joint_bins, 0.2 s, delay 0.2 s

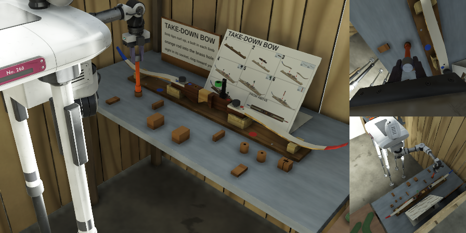R joints -72 102 87 81 -101 -95 -88, 743 297 982, 0 0 -100, 98 -20 0, 29. Torso joints 611. Base. Camera -316 -922 1682, 62 58 -53, 69 -73 1

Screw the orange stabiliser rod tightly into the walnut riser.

129 132 124 125 125 123 129 2 128 128 128 128
